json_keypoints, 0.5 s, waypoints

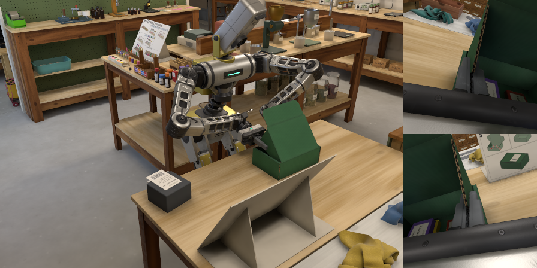R 494 -133 108, 99 -5 -13, -6 -100 -5, 2. L 495 73 107, 99 4 -13, 5 -100 4, 2. Base. Camera 1437 -1091 842, -74 50 -46, 57 82 -1
{"right": {"points": [375.2, -126.5, 123.1, 494.7, -121.9, 108.1, 493.3, -144.1, 107.1]}, "left": {"points": [376.6, 68.2, 122.5, 496.0, 62.2, 107.4, 494.9, 84.4, 106.4]}, "base": [0.0, 0.0, 0.000]}

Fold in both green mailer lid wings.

{"right": {"points": [376.1, -126.4, 124.6, 495.2, -122.9, 107.7, 494.0, -142.8, 106.8]}, "left": {"points": [363.8, 67.8, 125.5, 483.3, 54.7, 108.8, 481.5, 90.9, 107.2]}}
